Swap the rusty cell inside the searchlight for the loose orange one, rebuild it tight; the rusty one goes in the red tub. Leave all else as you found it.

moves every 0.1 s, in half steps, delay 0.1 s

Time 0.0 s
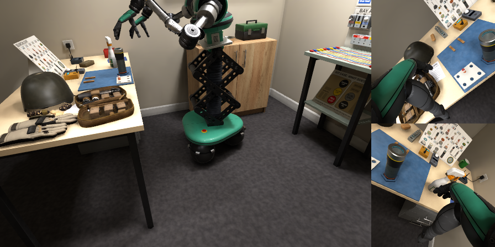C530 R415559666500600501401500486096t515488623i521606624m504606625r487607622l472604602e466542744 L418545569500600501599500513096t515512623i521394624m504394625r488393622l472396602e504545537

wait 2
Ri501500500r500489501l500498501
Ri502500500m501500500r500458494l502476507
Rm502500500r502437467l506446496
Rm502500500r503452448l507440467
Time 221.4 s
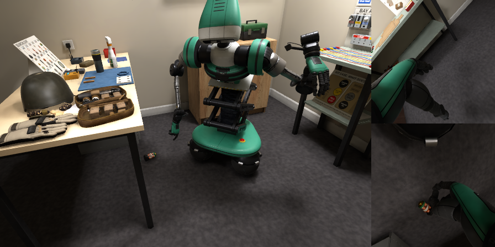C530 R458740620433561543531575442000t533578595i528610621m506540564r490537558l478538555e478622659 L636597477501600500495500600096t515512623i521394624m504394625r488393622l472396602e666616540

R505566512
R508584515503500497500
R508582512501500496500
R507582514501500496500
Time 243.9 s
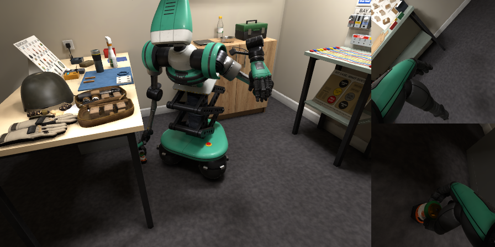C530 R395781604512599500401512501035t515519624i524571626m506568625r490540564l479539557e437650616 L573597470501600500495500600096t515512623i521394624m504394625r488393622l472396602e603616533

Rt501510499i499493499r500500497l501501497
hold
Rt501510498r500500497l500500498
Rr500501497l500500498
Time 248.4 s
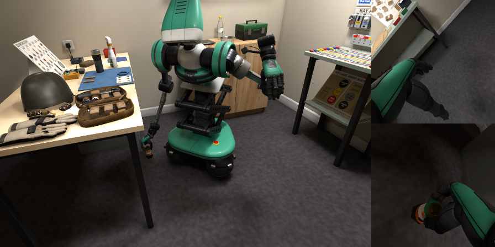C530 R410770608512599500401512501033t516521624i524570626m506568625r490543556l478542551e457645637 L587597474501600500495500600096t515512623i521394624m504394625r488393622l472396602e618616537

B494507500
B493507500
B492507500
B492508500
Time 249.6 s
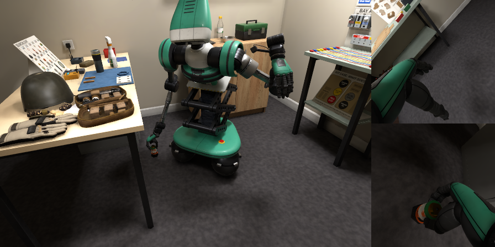C530 R421769611512599500401512501033t516521624i524570626m506568625r490543556l478542551e468645640 L598597477501600500495500600096t515512623i521394624m504394625r488393622l472396602e629616539

B499501500
B499501501
B498502500
B497503500
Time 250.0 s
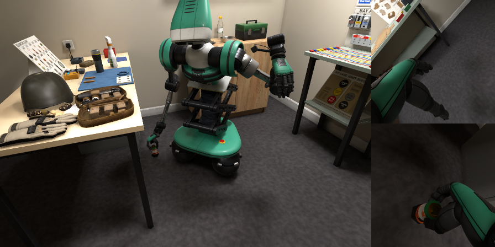C530 R421770611512599500401512501033t516521624i524570626m506568625r490543556l478542551e469645640 L598597477501600500495500600096t515512623i521394624m504394625r488393622l472396602e629616540

B497504500
B495505500
B494506500
B493507500
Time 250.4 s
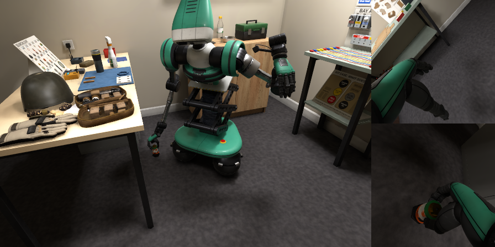C530 R424770612512599500401512501033t516521624i524570626m506568625r490543556l478542551e471645641 L601597477501600500495500600096t515512623i521394624m504394625r488393622l472396602e632616540

B493507500
B493508499
B493508500
B492508500
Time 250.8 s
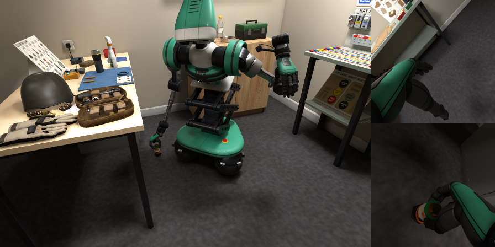C530 R428770613512599500401512501033t516521624i524570626m506568625r490543556l478542551e475645642 L604597478501600500495500600096t515512623i521394624m504394625r488393622l472396602e636616541

B492507500
B493507500
B494506500
B495506500
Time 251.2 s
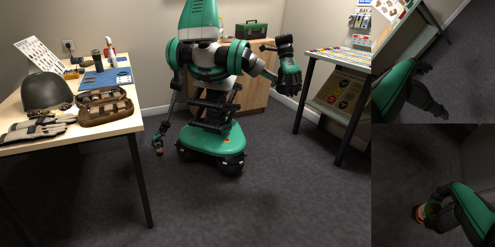C530 R432770614512599500401512501033t516521624i524570626m506568625r490543556l478542551e479645643 L609597480501600500495500600096t515512623i521394624m504394625r488393622l472396602e640616542

B495505500
B497504500
B498502500
hold
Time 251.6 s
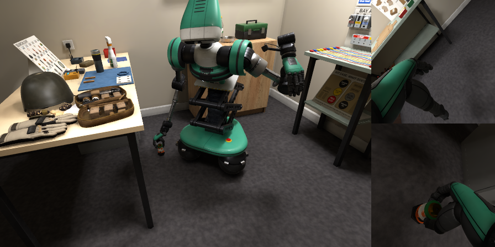C530 R434769615512599500401512501033t516521624i524570626m506568625r490543556l478542551e481645643 L611597480500600500495500600096t515512623i521394624m504394625r488393622l472396602e642616543

B499500500
B498501500
B497503500
B496505500
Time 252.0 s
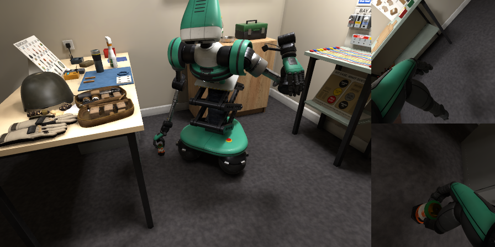C530 R435770615512599500401512501033t516521624i524570626m506568625r490543556l478542551e482645643 L611597480501600500495500600096t515512623i521394624m504394625r488393622l472396602e643616543

B495505500
B494506500
B493507500
B493508500
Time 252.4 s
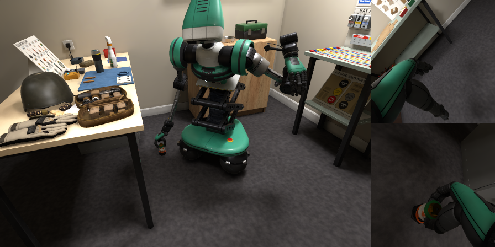C530 R438770616512599500401512501033t516521624i524570626m506568625r490543556l478542551e485645644 L614597481501600500495500600096t515512623i521394624m504394625r488393622l472396602e646616544

B492508500
B492508500
B492507499
B493507500
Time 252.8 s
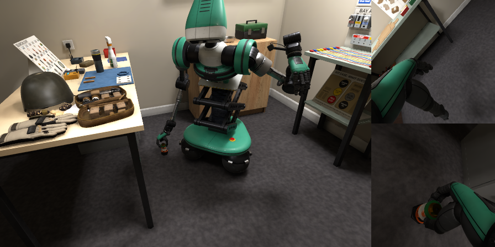C530 R442770617512599500401512501033t516521624i524570626m506568625r490543556l478542551e490645645 L619597482501600500495500600096t515512623i521394624m504394625r488393622l472396602e650616545

B494507500
B494507500
B495506500
B495504500
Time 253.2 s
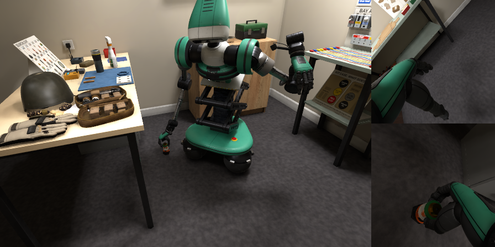C530 R446770618512599500401512501033t515521624i524570626m506568625r490543556l478542551e493645646 L622597483501600500495500600096t515512623i521394624m504394625r488393622l472396602e654616546

B497503500
hold
B499501500
Rt500515496i499491498m499492497 B499501500
